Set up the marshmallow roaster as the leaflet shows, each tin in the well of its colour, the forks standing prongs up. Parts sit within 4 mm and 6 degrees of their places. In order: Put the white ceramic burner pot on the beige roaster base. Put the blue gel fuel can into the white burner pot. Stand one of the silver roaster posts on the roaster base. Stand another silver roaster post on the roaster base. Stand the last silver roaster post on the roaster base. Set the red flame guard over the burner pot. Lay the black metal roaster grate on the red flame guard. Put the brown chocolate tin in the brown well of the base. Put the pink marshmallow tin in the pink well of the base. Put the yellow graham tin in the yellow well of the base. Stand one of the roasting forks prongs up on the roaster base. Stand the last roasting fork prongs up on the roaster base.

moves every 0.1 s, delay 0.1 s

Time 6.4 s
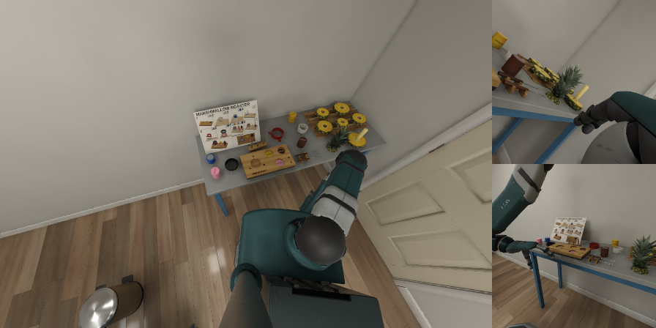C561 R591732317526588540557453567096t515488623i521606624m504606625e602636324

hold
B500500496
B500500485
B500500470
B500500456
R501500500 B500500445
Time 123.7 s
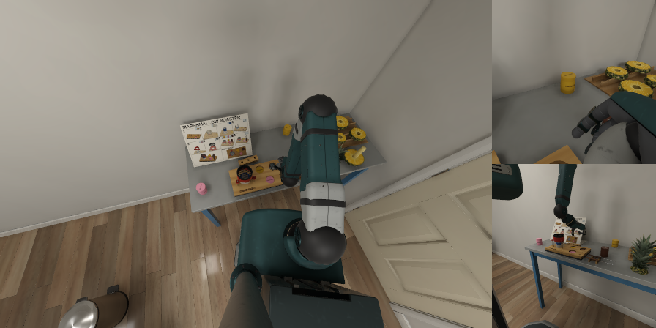C561 R554719370458582540569500572046t516505624i516588626m506544575e562591338

R554510514501513501500
R553512514501513501500
R553513513501512500500
R552513513501511500500
R548513512501510500500
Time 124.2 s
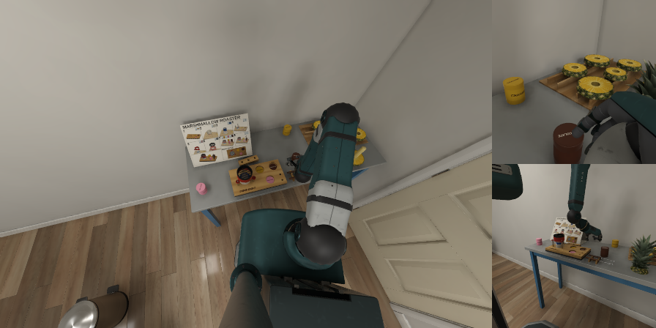C561 R582725379467580550584501555047t515504624i516589626m506544575e579597336

R539510509501508500500
R528507505501505500500
R515504502
hold
hold
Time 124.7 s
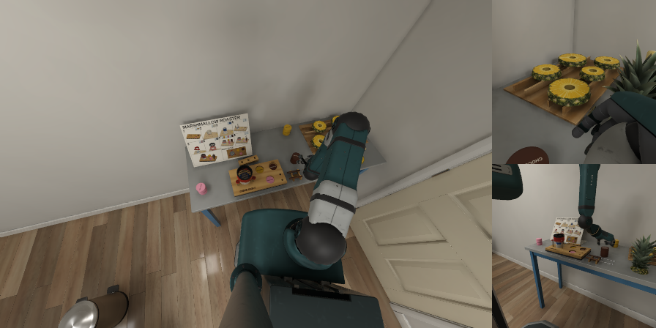C561 R596729383472579554589500546047t515504624i516589626m506544575e585601335

R501499500500500500500
R501500501
R498504504500499500500
R495509509500498500500
R492514514500497500500
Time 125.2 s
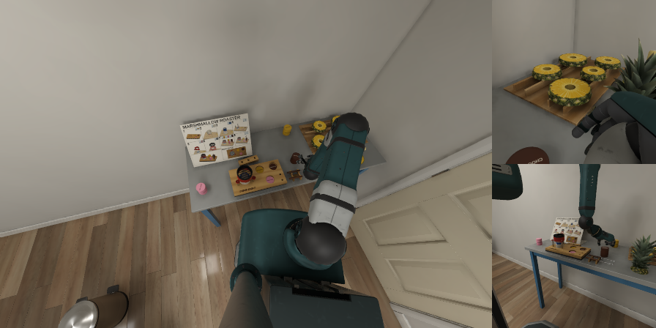C561 R596731385471579554588500547047t515504624i516589626m506544575e584603335

R491516516500497500500
R491515516500497500500
R491514515500497500500
R493513513
R495510510500498500500
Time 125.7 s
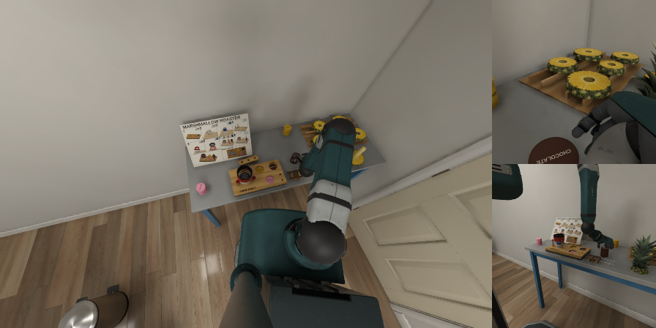C561 R591739393469579552586500551047t515504624i516589626m506544575e580612338

R496506505
hold
hold
hold
Rt500506500i500496500
hold
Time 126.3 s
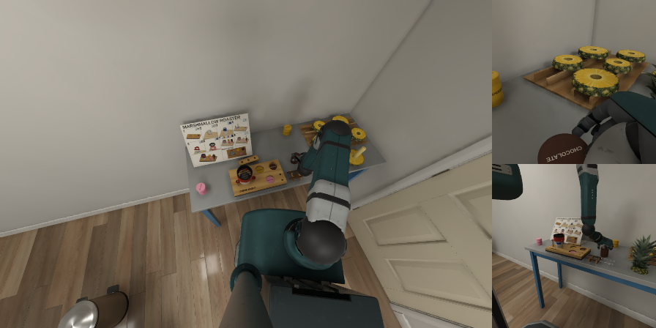C561 R590740394468580552585500552046t515505624i516588626m506544575e580613338

Rt500506500
Rt500505500i500496500
Rt500504500i500496500
Rt500504500i500496500
Rt500503500i500496500
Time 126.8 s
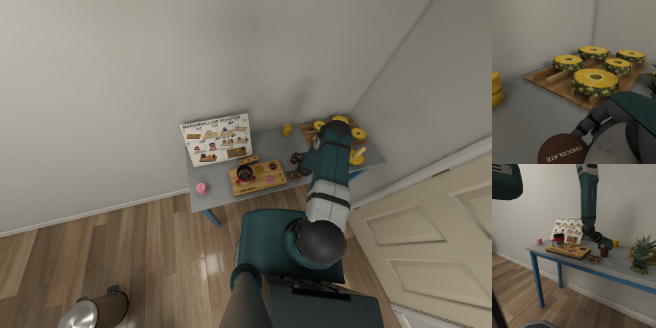C561 R590740394468580552585500552034t515513624i515580625m506544574e580613338

Rt499500500i500499500
Rt500507499i500492499m500500498
Rt501515498i501485498m500500497
Rt501520497i501481497m500500497
Rm500500497
R500495500t502521497i502479497m500500497
R500488500m500500497
R495480498501499500500t502521497m500500497
R487475495500498500500m500500497
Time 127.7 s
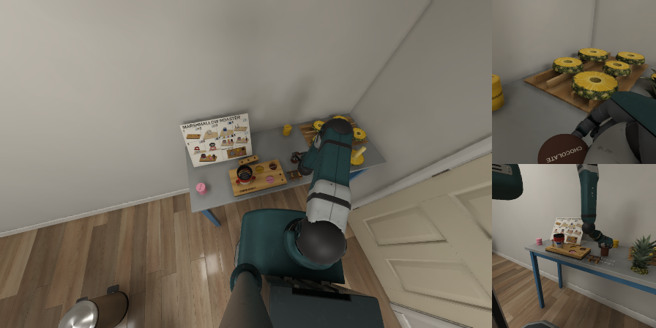C561 R589736394468579552585500553033t515514624i516580626m506544568e579609338

R476477492500496500500
R465484488500494500500m500500497
R458490486500492500500
R456492485500492500500
R455492485500491500500m500501498
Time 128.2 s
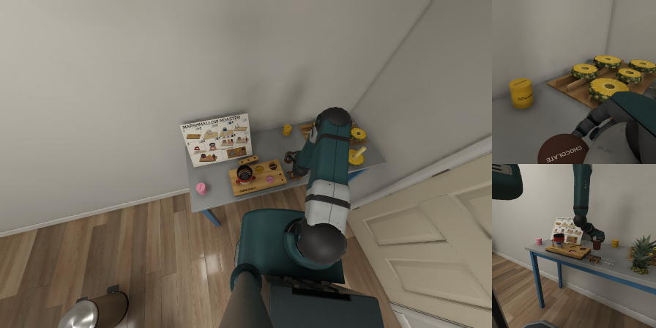C561 R571727387463580548578500562033t515514624i516580626m506544565e570600339

R455493485500491500500
R459496487500492501500
R466501489500493501500
R476508493500495500500
R486514496500497500500
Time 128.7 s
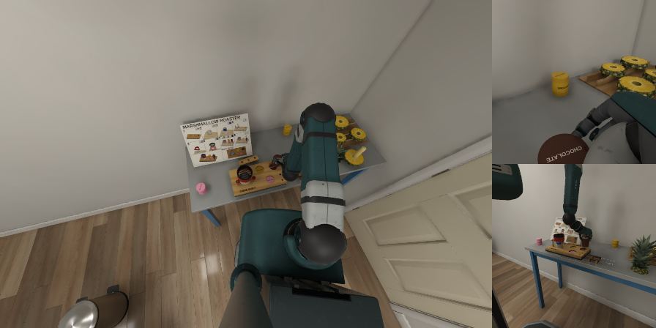C561 R553727380456580542569500572033t515514624i516580626m506545563e559599341

R493512499
R498506499
hold
R500500500500500500500
hold
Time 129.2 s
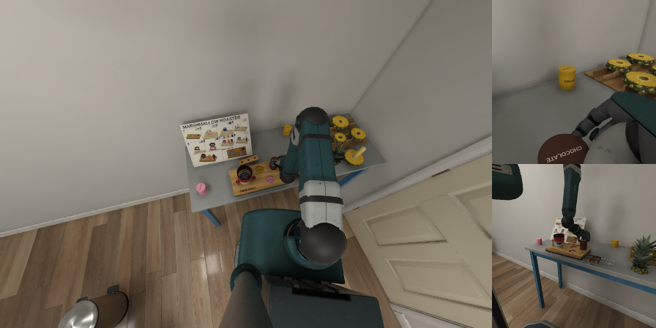C561 R551731380456579542568500573033t515514624i516580626m506545563e557603342

R500501500
R500503499500501501500
R500504499
R500504500501501501500
R500506500
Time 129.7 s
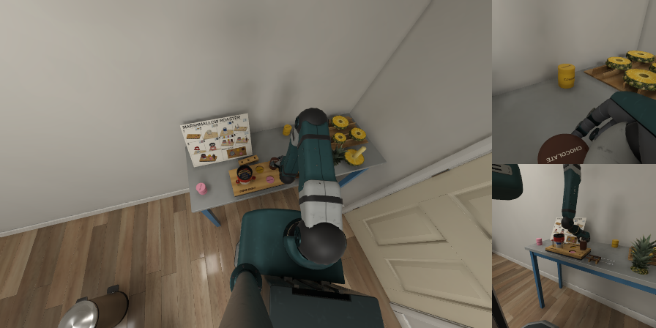C561 R551732380455579542569501572033t515514624i516580626m506545563e557605342

R500509500500500500500
R500509500
hold
hold
hold
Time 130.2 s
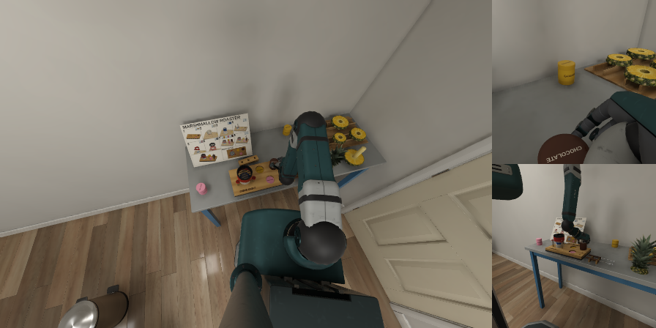C561 R551735380455579542569501572033t515514624i516580626m506545563e557608342

R500501500t502516498i501484498
Rt500505500i500495500
Rt500499500i500501500
R500501500t500497500i500503500
Rt500495500i500505500
Rt500490500i500510500m500499505
Rt500492500i500507500m500498507
Rt500496500i500503500m500498508
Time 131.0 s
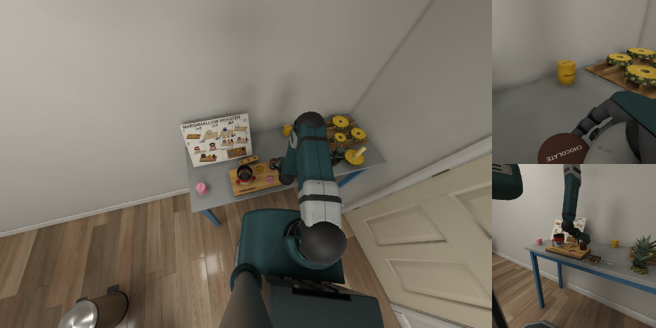C561 R551736380455579542569501572045t515506625i516588626m506544565e557608342

R500499499m500500506
R502492497m500501504
R502484494
R494476489500499500500
R483472486500496500500m500500501
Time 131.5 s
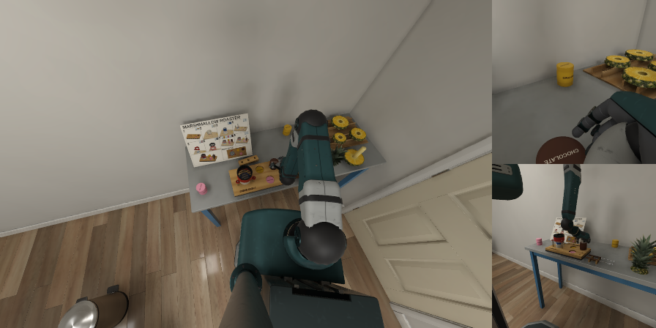C561 R551731378455579542569500572047t515504624i516589626m506544573e557602342

R469473485500492500500
R458476486500490500500
R453478486500488500500
R452480485500487500500
R451482485500487500500
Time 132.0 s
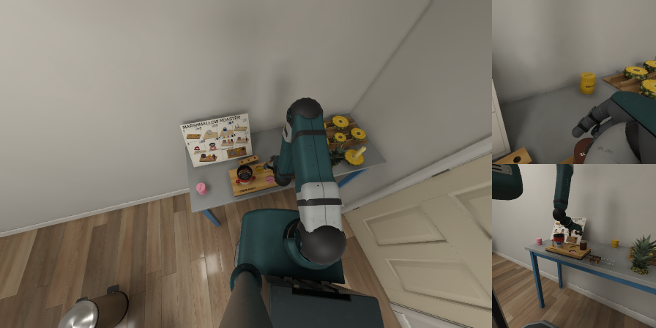C561 R532717369449579534556500583047t515504625i516589626m506544574e542590338

R450485485500487501500
R448489484500486501500
R447492484500486500500
R448497484500486500500
R448501483500486500500
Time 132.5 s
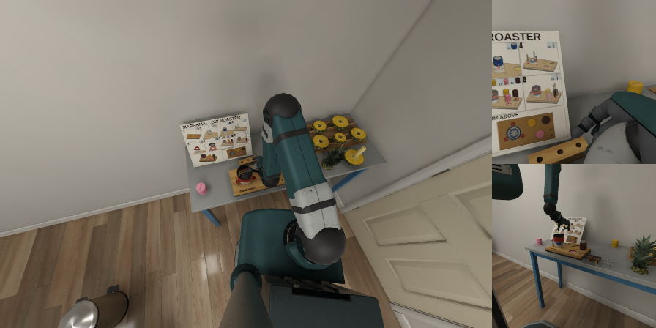C561 R506711360443579521534500594047t515504625i516589626m506544574e523584332

R448505483500486500500
R448508484500487500500
R449513484499487500500
R450516484500488500500
R452519484500488501500
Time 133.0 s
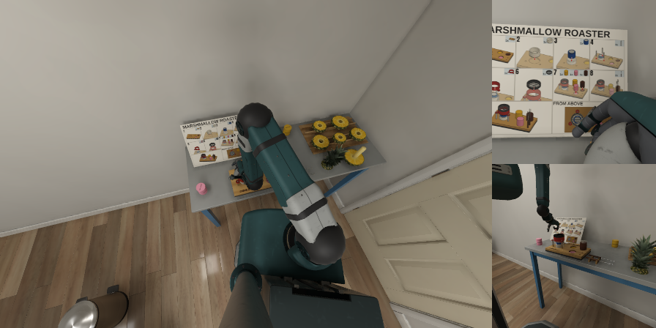C561 R479716351440580506510500600047t515504625i516589626m506544574e505589324

R453520485500489500500
R455521485500490500500
R458520486500491500500
R466517488500493500500
R476511492500495500500
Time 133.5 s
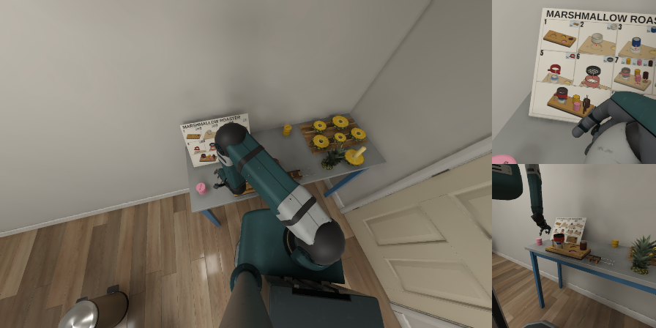C561 R455727343440580494490500600047t515504625i516589626m506544574e492600317

R487505496
R496502498500499500500
hold
hold
R495504499500499500500
